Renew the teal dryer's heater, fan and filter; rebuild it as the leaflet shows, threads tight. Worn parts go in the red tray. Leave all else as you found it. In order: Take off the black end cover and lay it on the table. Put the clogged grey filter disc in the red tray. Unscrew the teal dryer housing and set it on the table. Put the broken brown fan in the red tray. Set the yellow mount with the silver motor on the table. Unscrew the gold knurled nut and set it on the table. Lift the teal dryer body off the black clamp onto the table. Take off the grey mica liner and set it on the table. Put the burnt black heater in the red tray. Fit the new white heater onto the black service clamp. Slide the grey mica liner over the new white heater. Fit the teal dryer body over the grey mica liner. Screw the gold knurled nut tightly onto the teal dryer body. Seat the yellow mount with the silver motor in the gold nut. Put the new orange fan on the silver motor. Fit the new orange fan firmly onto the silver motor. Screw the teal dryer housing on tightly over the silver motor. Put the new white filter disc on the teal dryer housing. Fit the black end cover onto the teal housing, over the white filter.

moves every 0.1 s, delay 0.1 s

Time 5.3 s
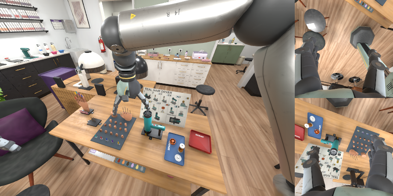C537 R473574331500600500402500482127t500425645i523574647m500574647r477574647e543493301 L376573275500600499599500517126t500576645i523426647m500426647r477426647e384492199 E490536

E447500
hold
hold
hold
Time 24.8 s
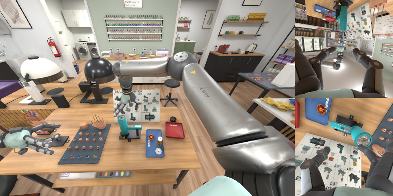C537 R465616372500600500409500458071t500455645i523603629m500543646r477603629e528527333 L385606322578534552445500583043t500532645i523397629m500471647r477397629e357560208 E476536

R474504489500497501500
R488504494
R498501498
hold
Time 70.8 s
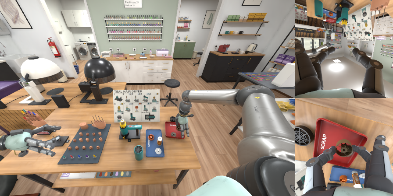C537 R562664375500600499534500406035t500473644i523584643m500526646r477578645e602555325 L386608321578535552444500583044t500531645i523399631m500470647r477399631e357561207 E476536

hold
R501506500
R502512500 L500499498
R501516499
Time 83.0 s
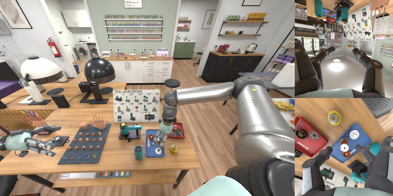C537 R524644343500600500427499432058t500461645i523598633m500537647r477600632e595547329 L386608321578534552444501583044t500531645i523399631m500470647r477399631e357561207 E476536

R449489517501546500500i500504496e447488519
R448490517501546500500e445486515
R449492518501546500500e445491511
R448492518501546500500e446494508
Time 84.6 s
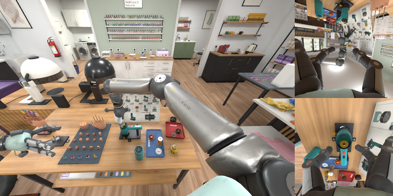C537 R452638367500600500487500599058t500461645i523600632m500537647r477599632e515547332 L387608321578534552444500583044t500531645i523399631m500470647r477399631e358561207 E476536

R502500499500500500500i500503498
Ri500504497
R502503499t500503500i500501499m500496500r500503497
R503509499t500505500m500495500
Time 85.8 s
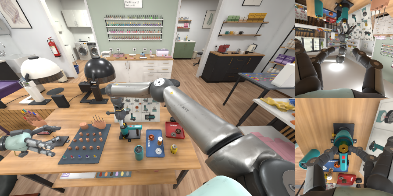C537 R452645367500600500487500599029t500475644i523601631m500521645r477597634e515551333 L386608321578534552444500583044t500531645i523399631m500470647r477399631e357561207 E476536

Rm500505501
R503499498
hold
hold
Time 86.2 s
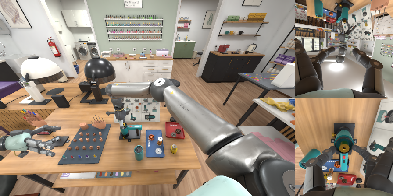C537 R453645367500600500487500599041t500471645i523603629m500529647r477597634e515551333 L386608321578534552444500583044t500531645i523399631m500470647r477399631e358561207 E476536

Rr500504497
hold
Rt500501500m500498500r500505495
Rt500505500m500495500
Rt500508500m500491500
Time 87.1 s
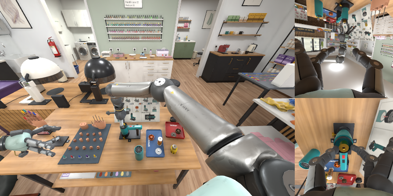C537 R453645367500600500487500599028t500480645i523603629m500525648r477598633e515551333 L386608321578534552444500583044t500531645i523399631m500470647r477399631e357561206 E476536

Rt500501498i500495505m500490497r500501499
Rt500505499i500494505m500489498r500499501
Rt500505499i500494505m500490498r500497502
R502499498500498500500t500506498i500494505m500489497r500495504
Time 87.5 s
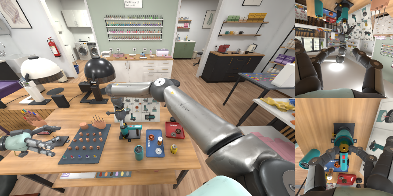C537 R453645367500600500487500599021t500480644i523598633m500519645r477599633e515551333 L386608321578534552444500583044t500531645i523399631m500470647r477399631e357561206 E476536

R502500498500491500500t500508498i500494504m500487496r500495504
R502500499500483500500m500486495r500494504
R502499499500476500500t500509497m500484494r500496503
R502500498500470500500t500510497i500495503m500483494r500497502
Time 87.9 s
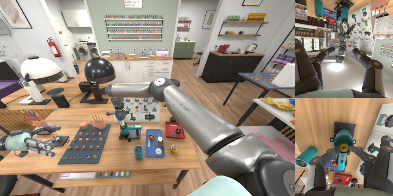C537 R453645367500600500474500597020t500481644i523591638m500519646r477593637e515550333 L386608321578534552444500583044t500531645i523399631m500470647r477399631e357561207 E476536

R502500498499464501500i500493504m500482493r500496503e496491497
R502499499499458501500t500511496i500493504m500480492
R501499498500452500500i500494503r500497502
R501500498500448500500i500494503r500500499
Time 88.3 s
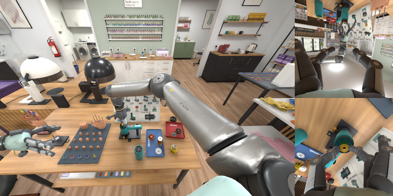C537 R453644367500600500429500570019t500482644i523585642m500519646r477589640e515545332 L386607321578534552444501583044t500531645i523399631m500470647r477399631e357561206 E476536

R502500498499446500500e494497497
R502500498499445500500i500496502r500499501e495501498
R502500498499444500500r500494503e497502499
R502500498499445500500e497503499
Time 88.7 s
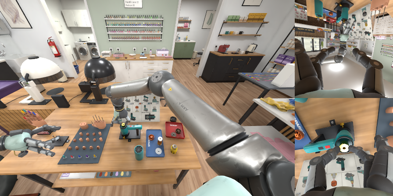C537 R453645367500600500400500498019t500482644i523579644m500518646r477588640e514543331 L386608321578534552444500583044t500531645i523399631m500470647r477399631e358561206 E476536

R502500497499445500500r500501499e497504499
R502500497499445500500e497503499
R502500497499445500500e497503499
R502500497499445500500e497503499
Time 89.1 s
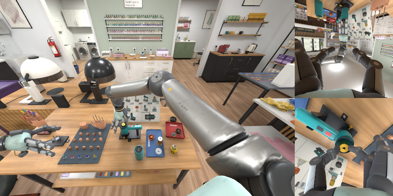C537 R453644367500600500434500425019t500482644i523578645m500518646r477582644e514543331 L386608320578534552444501583044t500531645i523399631m500470647r477399631e358561206 E476536

R503500498499445500500e497503499
R503500498499445500500e497503499
R503500498499445500500e497504499
R503500498499445500500e497503499
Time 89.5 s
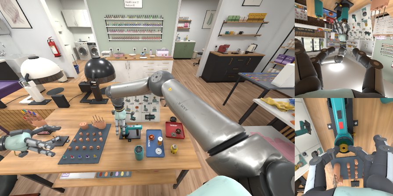C537 R453645367500600500510500400019t500481644i523578645m500517645r477584643e514543331 L386608320578534552444500583044t500531645i523399631m500470647r477399631e358561206 E476536

R503500498499445500500e497503499
R503500499500446500500e497503499
R503500499500445500500t500513495m500483493e497503499
R503500499499446500500e495503498
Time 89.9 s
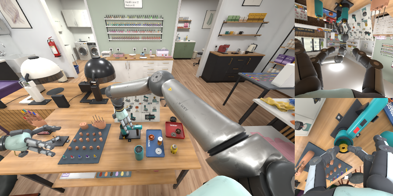C537 R453644367500600500580500440019t500480644i523578645m500516645r477584643e514543331 L386608321578534552444500583044t500531645i523399631m500470647r477399631e358561206 E476536

R502501499499445500500t500512496m500485495e497503499
R502501499499444500500t500508498i500502499m500492498r500506496e497503499
R502500499499446500500t500504499i500506497m500496499r500508495e497504499
R502500499500445500500i500509495r500509494e497503499
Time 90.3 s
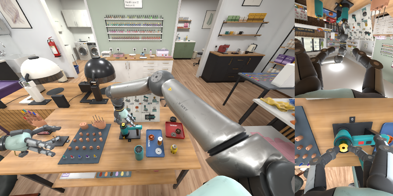C537 R453644367500600500600500507019t500480644i523578645m500517645r477584643e513543331 L386608321578534552444500583044t500531645i523399631m500470647r477399631e358561207 E476536

R502501499500446500500i500510495r500509494
R502500499499449500500t500505498i500508496m500493498
R502500499499467500500t500506498i500504498m500492497
Rt500507498m500490497
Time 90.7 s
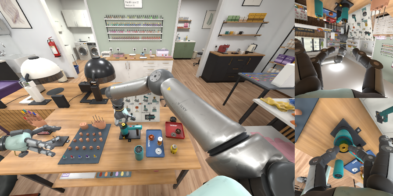C537 R453644367501600500556500583020t500480644i523590639m500518646r477594637e512541330 L386608321578534552444500583044t500531645i523399631m500470647r477399631e357561207 E476536

Rt500507498i500501499m500489497
Rt500508497i500500499m500488496r500499501
Rt500506498i500499500m500490497
R502500499500500501500t500502499i500500501m500497499r500499500
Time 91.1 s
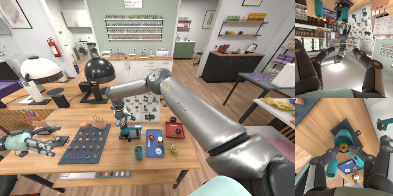C537 R453644367501600500547500588020t500481644i523590639m500518646r477595636e512540330 L386608321578534552444500583044t500531645i523399631m500470647r477399631e357561207 E476536

Rt500499500m500501500r500501500
R503500499500500500500r500501499
R502500499500502500500t500499500m500501500
R502500499501509500500t500499500m500501500
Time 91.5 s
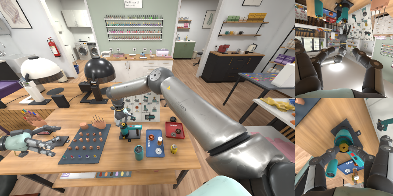C537 R453645367500600500547500588022t500480644i523591639m500519646r477594637e513540330 L386608321578534552444500583044t500531645i523399631m500470647r477399631e357561207 E476536

R501500500501518500500t500497500m500503500
R501500500500525500500t500496500
R502500500500531500500
R502499499500536500500i500506495m500502500r500504497
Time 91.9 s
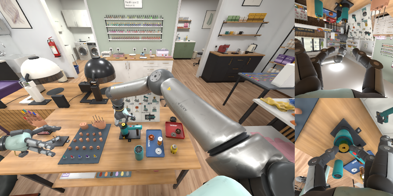C537 R453645367500600500566500575027t500477644i523590639m500522646r477595636e513542331 L386608321578534552444500583044t500531645i523399631m500470647r477399631e357561207 E476536

R502499498501542500500t500498500i500507495r500506495
R501499498501547500500i500508494r500506495
R501499499500552500500i500508494m500501500
R502500499500554500500
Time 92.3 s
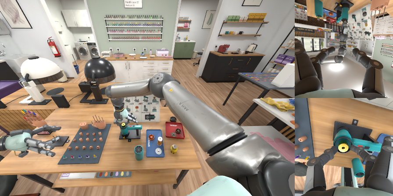C537 R453645367500600500597500522031t500475644i523597634m500523646r477600632e514546332 L386608321578534552444500583044t500531645i523399631m500470647r477399631e357561207 E476536

R502500499501554500500t500499501r500501499
R502499499501556500500i500503497r500501499e498507499
R502499498500555500500e496501498
R501499499501554500500i500503497e496501498
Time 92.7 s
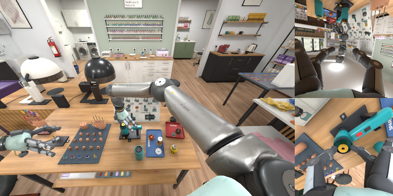C537 R453645367500600500588500453033t500474645i523600632m500524646r477602630e516551333 L386608321578534552444500583044t500531645i523399631m500470647r477399631e358561207 E476536

R501500499501554500500i500504496e496503497
R501498499500555500500i500504496e496503498
R501499499500555500500m500501501e495501498
R502500499500555500500e496503498
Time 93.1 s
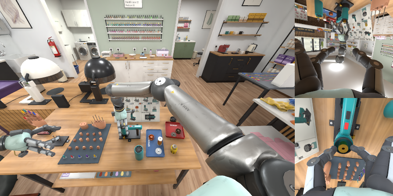C537 R453645367500600500515500401033t500473645i523600632m500524646r477602629e516551333 L386608321578534552444500583044t500531645i523399631m500470647r477399631e358561207 E476536

R501499499501555500500e496502498
R502499499501555500500e497502498
R502499499500555500500e496500498
R502499499500555500500e496502498
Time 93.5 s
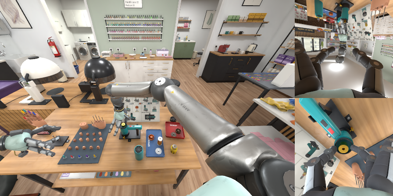C537 R453644367500600500439500421034t500473645i523600632m500525647r477602629e516550333 L386608321578534552444500583044t500531645i523399631m500470647r477399631e357561207 E476536

R501500499501554500500e496503498
R502500499501555500500e495501498
R502499500500555500500 Le501499503
R502499499500554500500e496503498
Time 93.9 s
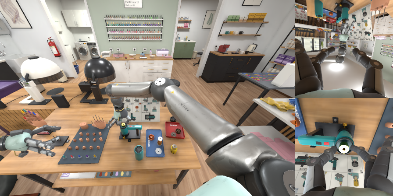C537 R453645367500600500402500482034t500473645i523600632m500524647r477602629e515550333 L386608321578534552444501583044t500531645i523399631m500470647r477399631e357560207 E476536

R502501499500554500500e496499498
R501497500501556500500m500501500e495495496
R502499499501555500500
R501499499501555500500
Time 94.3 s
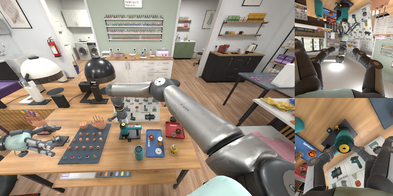C537 R453645367500600500426500567034t500473645i523600632m500524647r477602629e515550333 L386608321578534552444500583044t500531645i523399631m500470647r477399631e357561207 E476536

R503500499500551500500e497510500
R503500499500533500500
hold
R501500498500502500500
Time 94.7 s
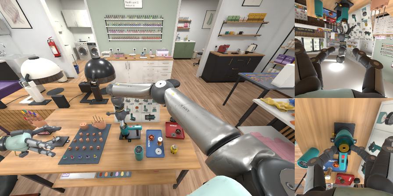C537 R453646367500600500485500599034t500473645i523600632m500525647r477602629e516554333 L386609321578534552444500583044t500531645i523399631m500470647r477399631e357561207 E476536

hold
R502499499
Rt500503500i500503497m500498500
Rt500506500m500495500
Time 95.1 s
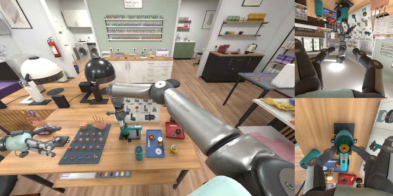C537 R453646367500600500487500599034t500473645i523600632m500524646r477602629e516554333 L386609321578534552444500583044t500531645i523399631m500470647r477399631e358561207 E476536

Rt500509500m500492500
Rt500511500m500490500
Rt500503500m500498500
Rt500503498i500503497m500495498r500499501
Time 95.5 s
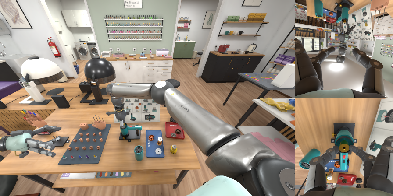C537 R453646367500600500487500599023t500479646i523599632m500520647r477602629e516554333 L386609321578534552444500583044t500531645i523399631m500470647r477399631e357561207 E476536

R502500499500498500500t500505497i500500499m500490496r500496503
R501500499500491500500t500506497i500498502m500489496r500494505
R501499499500483500500t500509497i500497502m500486495r500494505
R502499498500476500500t500510497i500497502m500485495r500494505
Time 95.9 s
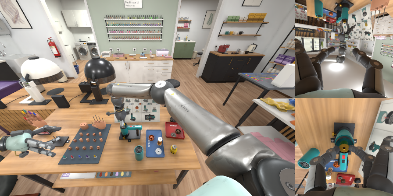C537 R453646367500600500484500599021t500480645i523597634m500519647r477600631e515554333 L386609321578534552444500583044t500531645i523399631m500470647r477399631e357561207 E476536

R502499498500469500500t500511497i500496503m500484495r500494505
R501499499500463501500i500493504m500483494r500493505
R501499499500458501500
R501499499499453500500t500511496i500494504m500482493e494488497
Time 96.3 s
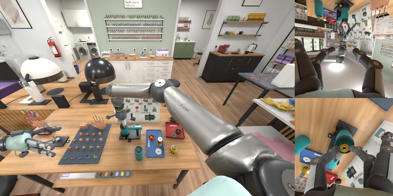C537 R453646367500600500441500581020t500481645i523592638m500519647r477592638e516552333 L386609321578534552444500583044t500531645i523399631m500470647r477399631e358561207 E476536

R501499498499448500500i500493504r500496502
R501499498500446500500
R502499498500446500500i500496502r500496502
R502499498499445500500i500497502r500495503
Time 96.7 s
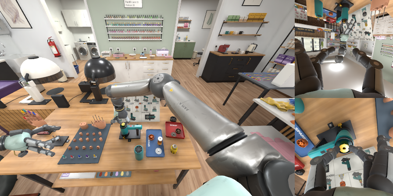C537 R453645367500600500402500519020t500481645i523583643m500518647r477586641e515545332 L386607321578534552444500583044t500531645i523399631m500470647r477399631e358561206 E476536

R502499498499445500500i500497501r500495503e496499498
R502499497499446500500e497503499
R502499497499445500500e496506499
R502499497499444500500i500498501
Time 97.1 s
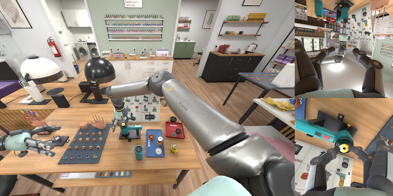C537 R453645367500600500419500441020t500481645i523579644m500518647r477581644e514543331 L386608320578534552444500583044t500531645i523399631m500470647r477399631e358561206 E476536

R502499497499444500500e496500498
R503499498500445500500e497504499
R503499498500446500500e498506500
R503499498499446500500e497503499
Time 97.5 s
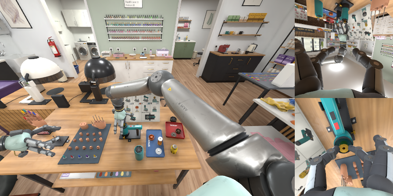C537 R453645367500600500490500401020t500481645i523578645m500518646r477581644e514543331 L386608320578534552444501583044t500531645i523399631m500470647r477399631e358561206 E476536

R503499498499445500500e497503499
R503499498500446500500e497503499
R503499499500446500500e497503499
R503499499499446500500e495503498
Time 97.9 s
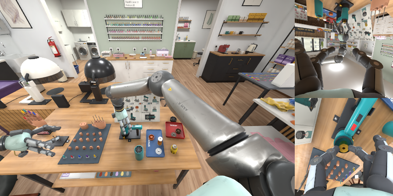C537 R453645367500600500566500425020t500480645i523578645m500517646r477581644e514543331 L386608320578534552444500583044t500531645i523399631m500470647r477399631e358561206 E476536

R503499499499446500500e497503499
R503499499500446500500e498501499
R503499499500445500500e497503499
R503499499499445500500e497503499
